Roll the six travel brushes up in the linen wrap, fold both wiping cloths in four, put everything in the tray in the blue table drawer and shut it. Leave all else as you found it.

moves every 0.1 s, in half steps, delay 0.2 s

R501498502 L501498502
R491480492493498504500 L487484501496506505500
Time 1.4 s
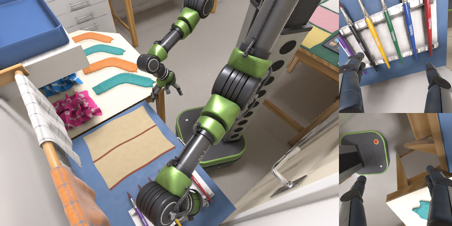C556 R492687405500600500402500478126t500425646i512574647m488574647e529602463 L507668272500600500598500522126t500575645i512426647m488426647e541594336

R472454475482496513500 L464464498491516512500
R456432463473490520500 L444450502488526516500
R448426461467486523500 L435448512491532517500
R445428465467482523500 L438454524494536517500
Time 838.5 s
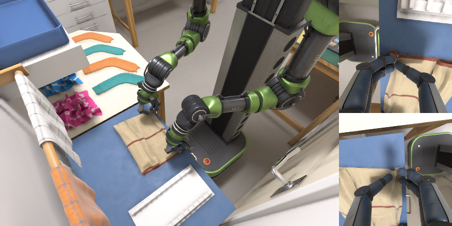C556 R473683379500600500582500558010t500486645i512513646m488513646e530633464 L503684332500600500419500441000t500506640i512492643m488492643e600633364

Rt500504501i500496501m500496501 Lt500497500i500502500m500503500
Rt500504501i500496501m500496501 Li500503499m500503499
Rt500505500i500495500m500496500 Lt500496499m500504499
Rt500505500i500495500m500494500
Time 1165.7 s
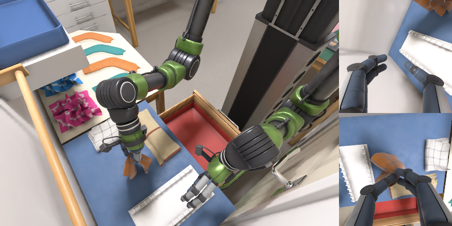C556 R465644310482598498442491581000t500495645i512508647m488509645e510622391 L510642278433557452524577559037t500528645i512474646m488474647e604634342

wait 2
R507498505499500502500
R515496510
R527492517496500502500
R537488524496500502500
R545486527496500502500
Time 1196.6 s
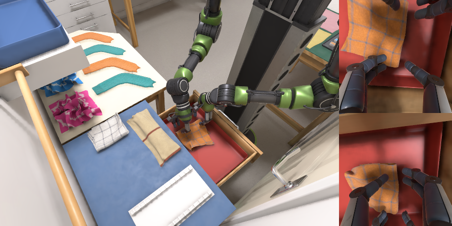C556 R508707369489599492442500582029t500477645i512523646m488522646e544634463 L533707383480597486442500582039t500528646i512473646m488473647e635629358

R502502501 L501502498
R502504501 L501504498
R500508500 L500508500
R500512500 L498510499
R500516500 L498514499
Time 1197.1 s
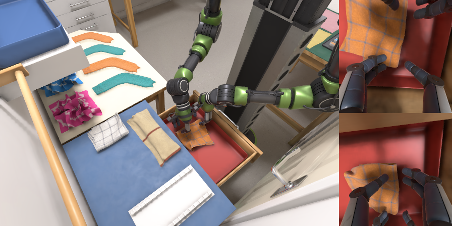C556 R509707369489599492442500582029t500477645i512523646m488522646e544634462 L533707383480597486442500582039t500528646i512473646m488473647e635629358

R502518501 L500514497
R500516500 L500516500
R500516500 L500516500
R501516498 L498514499
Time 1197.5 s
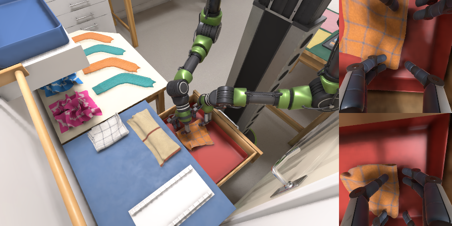C556 R509710369489599492442500582029t500477645i512523646m488522646e544634462 L533709383480597486442500582039t500528646i512473646m488473647e634629358

R501516498 L498514499
R503512500 L498510499
R500508500 L500508500
hold
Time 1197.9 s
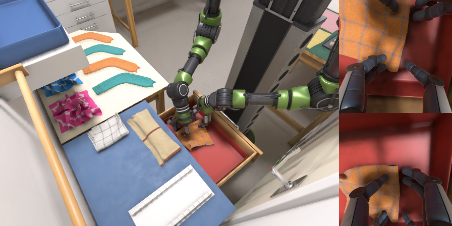C556 R509713369489599492442500582029t500477645i512523646m488522646e543634461 L533712383480597486442500582039t500528646i512473646m488473647e633629359

L502506501
hold
hold
Rt500503500i500497500m500497500 Lt500496500i500504500m500503501
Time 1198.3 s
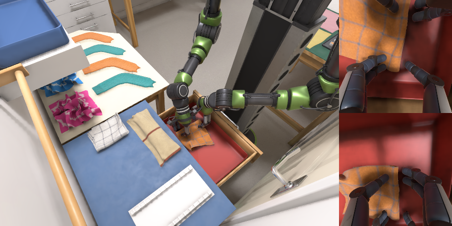C556 R509714369489599492442500582028t500477645i512523646m488522646e543634461 L533713383480597486442500582039t500528646i512473646m488473646e633630359

Rt500504500i500496500m500496500 Lt500495500i500505500m500504501
Lt500495500
Rt500504500i500496500m500496500 Lt500495500i500505500m500504500
Ri500496500m500496500 Lt500495500i500505500m500504500
Rt500503500i500496500m500496500 Lt500495500i500505500m500504500
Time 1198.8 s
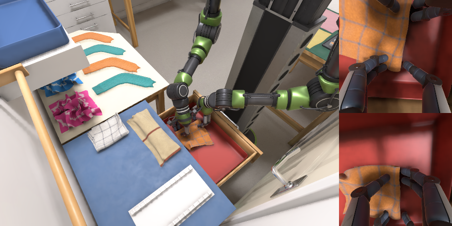C556 R509714369489599492442500582022t500480645i512519646m488519646e543634461 L533713383480597485442501582031t500524645i512477646m488475646e633630359

Rt500503500i500496500m500496500 Lt500495500i500505500m500504501
Ri500496500m500496500 Lt500495500i500505500
Rt500503500i500496500m500496500 Lt500495500i500505500m500503501
Rt500503500i500496500m500496500 Lt500495500i500505500m500504501
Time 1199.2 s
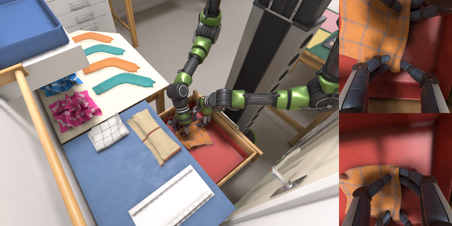C556 R509714369489599492442500582014t500484645i512515646m488515646e543634461 L533713383480597485442500582020t500518645i512483646m488479646e633630359

Rt500504500i500495500m500495500 Lt500495500i500505500
Rt500499500i500495500m500495500 Lt500495500i500505500m500504501
Ri500495500m500494500 Lt500495500i500505500m500504501
Ri500494499m500493499 Lt500495500i500505500m500504501
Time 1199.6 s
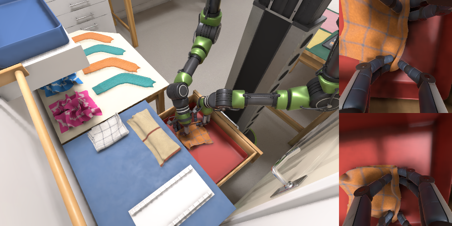C556 R509714369489599492442500582011t500484646i512512647m488513647e543634461 L533713383480597486442500582009t500512646i512488647m488483646e633630359

Ri500493499m500493499 Lt500495500i500505500m500504501
Rm500493499 Lt500494500i500505500m500504501
Rt500501500i500494499m500493499 Lt500494499i500506499m500505500
Rt500501500i500493499m500493499 Lt500494499i500507499m500499500
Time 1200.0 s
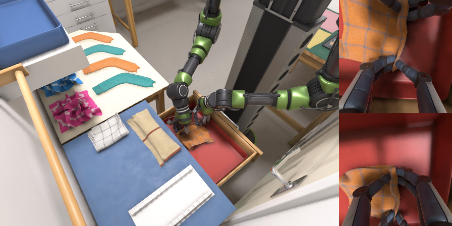C556 R508714369489599492442500582011t500482646i512508647m488510647e543634461 L533713383480597486442500582001t500508646i512492647m488487646e633630359

R502504501m500494500 Lt500494497i500505498m500503499
Ri500496499m500496499 Lt500489495i500509496m500506498
Rt500507498i500495497m500495498 Lt500484492i500513494m500510497
Rt500512496i500491496m500492496 Lt500484492m500510497
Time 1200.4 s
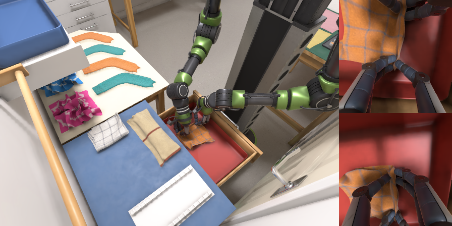C556 R508714369489599492442500582007t500481646i512505648m488505647e543634461 L533713383480597486442500582000t500507647i512493648m488489646e633630359

Rt500515494i500488494m500489494 Li500513494
Rm500490495
hold
hold
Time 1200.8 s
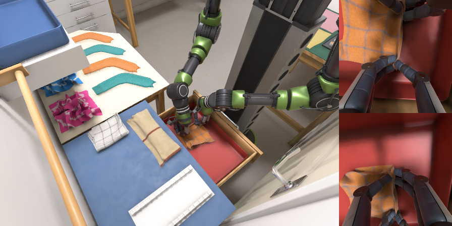C556 R509714369489599492442500582001t500485644i512504647m488503646e543634461 L532713383480597486442500582000t500506647i512493648m488492645e633630359

L503504500
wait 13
R500498500 L503500500
R501494498 L503496500502500501500
R502488497 L504488498
R503480495 L504482498500500503500
R505474493t500506498i500492496m500494497 L505476496502500504500
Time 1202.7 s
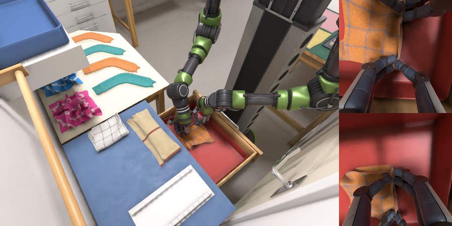C556 R509713369489599492442500582000t500486644i512504647m488502646e543634461 L533712382480597486442499582000t500506646i512493648m488492646e634629359

R506474495t500503500i500495498m500497499 L505474496501500506500
R506472495 L505472496
R506472495t500504499 L505472496502500504500
R505472493 L505472496502500504500
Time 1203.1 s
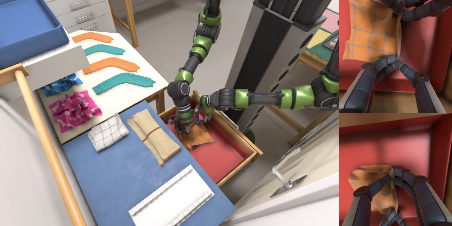C556 R510709368489599492442500582001t500485645i512504647m488502646e543634461 L533708382477597487442497582000t500505646i512493648m488492646e636629359

R505474493 L506474495
R506474492 L506474495500500503500
R507474490 L505476493
R507474490 L506476492
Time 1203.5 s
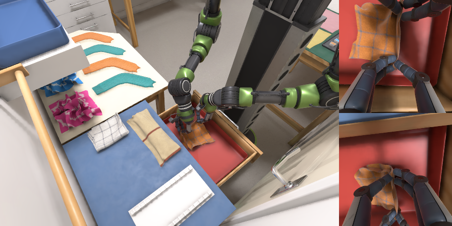C556 R510704366489599492442500582001t500485645i512503647m488502646e544634462 L534703381476596488442495582000t500505646i512493648m488492646e639627359

R507474490 L506476492
R505474489 L509474491
R506474487 L506474492
R506474487 L507476490
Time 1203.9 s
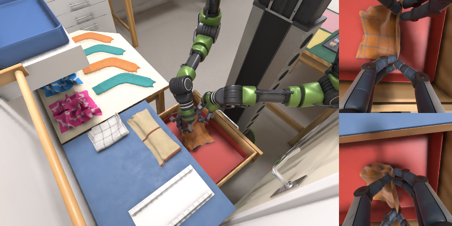C556 R512699365489599492442500582001t500485645i512503647m488503646e543634461 L535699379475596488442495581000t500505646i512493648m488492646e642626360

R508474489 L507476490
R507474490 L509476491
R507474490 L509474491
R508474489 L507476490
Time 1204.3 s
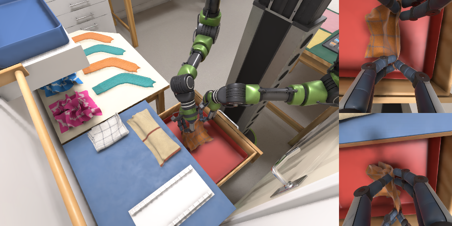C556 R513695362489599492442500581001t500485645i512503647m488503646e543634460 L536695377475596488442495582000t500505646i512493648m488492646e644625361

R506474487t500505498i500494497m500496498 L507476490
R506476487t500506498i500493497m500495498 L507476490
R506476487t500505498i500494497m500496498 L509474491
R508474489t500504499i500495498 L507476490
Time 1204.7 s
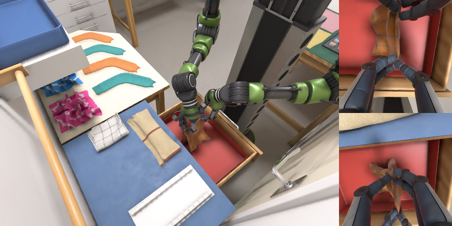C556 R514690360489599492442500582001t500485645i512503647m488503646e542634459 L537690375475596488442495581000t500505646i512493648m488492646e646624363

R509474487t500506498i500494497 L507476490
R509474487t500507498i500493497m500494498 L507476490
R508476486t500508497i500492496m500494497 L507474490
R506476487t500509497i500491496m500492497 L507476490
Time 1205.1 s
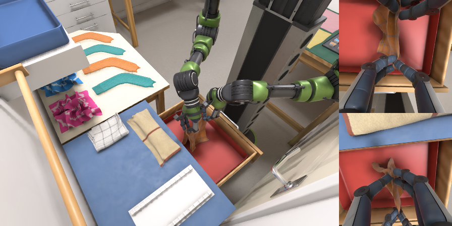C556 R516685357489599492442500582001t500485645i512503647m488503646e541634457 L539685373475596488442495581000t500505646i512493648m488492646e649623365

R507478490t500511496i500490495m500491496 L507478490
R506482492t500511495 L507484493
R505488493i500490495 L505488496
Rt500509496i500491496m500493496
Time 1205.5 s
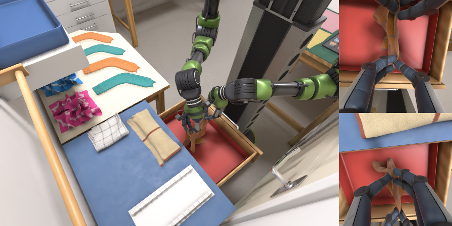C556 R517682355489599492442500582000t500485645i512503647m488502646e541634456 L540682371475596488442495581000t500505646i512493648m488492646e650623367

Rt500510496i500490496m500492496
R500498500t500511496i500490495m500491496 L502498501
hold
hold
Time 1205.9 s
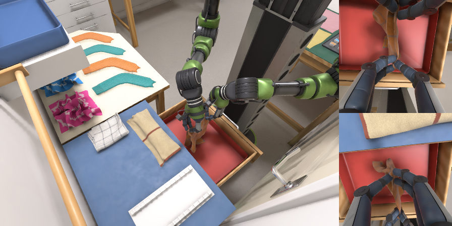C556 R517681355489599492442500582000t500485644i512502647m488502646e540634455 L540681371475596488442495581000t500505646i512493648m488492646e650622367

hold
hold
hold
hold
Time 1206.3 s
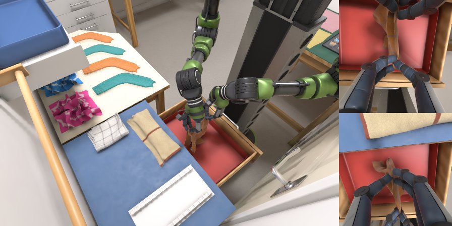C556 R517680355489599492442500581000t500485645i512502646m488502646e540634455 L540680371475596488442495581000t500505646i512493648m488492646e650622368

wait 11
Rt500509497i500494497m500495497
Rt500501499i500506499m500507499
Rt500492500i500518500m500519500
Rt500489501i500519500m500521501
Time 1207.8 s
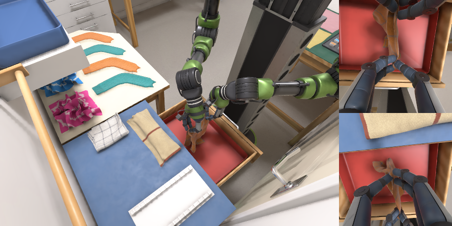C556 R517680355489599492442500581000t500485645i512503647m488503646e540634455 L540680371475596488442495581000t500505646i512493648m488492646e650622368

Rt500489501i500518500m500517501
Rt500494501i500510501
Rt500498500i500504500m500503500
hold
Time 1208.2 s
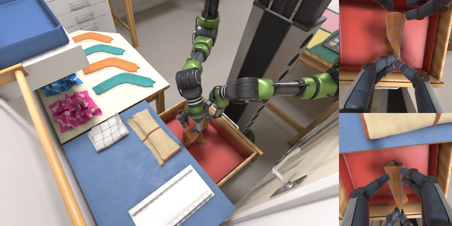C556 R517680355489599492442500582028t500476645i512520646m488522647e540634455 L540680371475596488442495581000t500505646i512493648m488492646e650622367

hold
hold
hold
hold
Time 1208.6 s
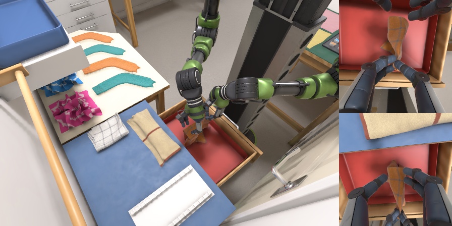C556 R517680355489599492442500582033t500474645i512524646m488525646e540634455 L540680371475596488442495581000t500505646i512493648m488492646e650622367

hold
hold
hold
hold
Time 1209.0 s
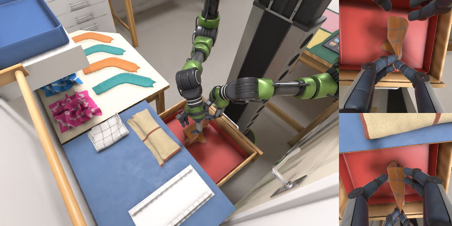C556 R517680355489599492442500582033t500474645i512524646m488525646e540634455 L540680371475596488442495581000t500505646i512493648m488492646e650622367

hold
hold
hold
hold
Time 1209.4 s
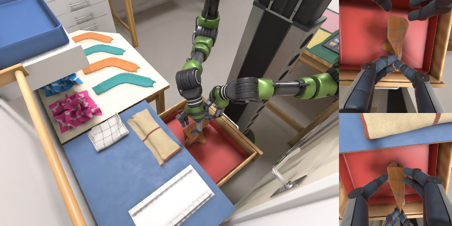C556 R517680355489599492442500582033t500474645i512524646m488525646e540634455 L540680371475596488442495581000t500505646i512493648m488492646e650622367

R500498503 L500498500
R500490503e502492501 L500490500e500492500
R500480503e502480501 L499480502e500480500
R500466500e500464500 L500466503e501464498
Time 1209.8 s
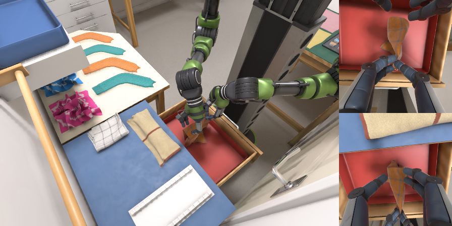C556 R517680355489599492442500582033t500474645i512524646m488525646e540634455 L540680371475596488442495581000t500505646i512493648m488492646e650622368

R500454500e500454500 L500454503e501454498
R500442500e500450500 L502442501e503448500
R502436501e500450500 L502436501e502448501
R502440501e500450500 L500440500e502450501
